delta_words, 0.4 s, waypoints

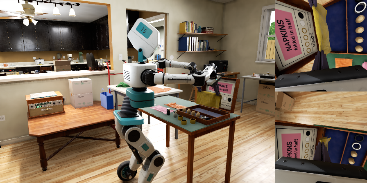R 674 368 1530, 40 88 25, -76 47 -46, 2. L 575 368 1692, 40 88 25, -75 47 -46, 2. Base. Camera 578, 0 21 98, 100 2 0

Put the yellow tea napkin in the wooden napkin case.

R right 55 down 60 away 29 tipright 1 open 1 L right 54 down 60 away 28 tipright 1 open 1 B500500500
